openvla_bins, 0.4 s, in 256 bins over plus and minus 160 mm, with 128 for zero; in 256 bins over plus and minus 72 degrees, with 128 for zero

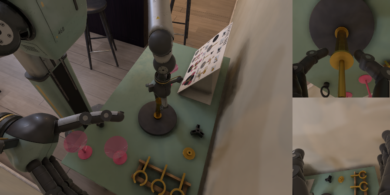R -75 102 273, 96 29 1, -28 93 -23, 126, tips 0 -75 145, 23 74 147, 0 74 147, -23 74 147. L 59 21 749, -1 59 81, 33 76 -56, 43, tips 0 31 145, 23 -98 133, 0 -29 146, -23 -103 129. Base. Camera 761, 1 -60 -80

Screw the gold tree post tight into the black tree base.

128 128 128 128 128 128 255 128 128 128 128 128 128 128 128 128 128 128 128 128 129 128 129 78 59 87 128 128 128 128 128 128 128 128 128 128 128 128 128 128 128
